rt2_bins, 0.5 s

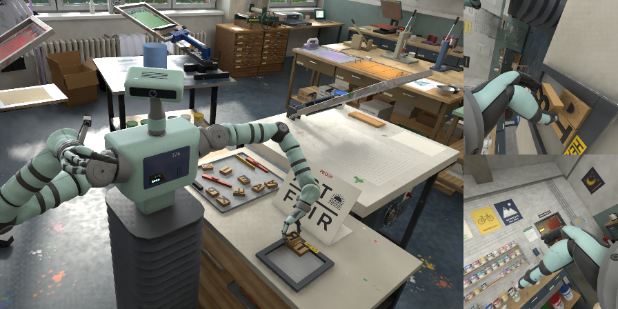R 396 -346 677, 88 48 3, 44 -82 35, 81, tips 13 -10 103, 18 89 104, 3 90 105. L 373 420 73, 32 -6 -94, 16 99 -1, 55, tips 14 -6 104, 17 -73 105, 4 -74 105. Base. Camera 1043 -560 1083, -65 58 -49, 63 77 9

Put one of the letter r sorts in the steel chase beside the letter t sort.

0 128 128 128 128 128 128 0 128 128 128 128 128 128 128 128 128 190 131 116 111 131 160 129 127 130 128 128 127 128 128 127 128 128 128 128
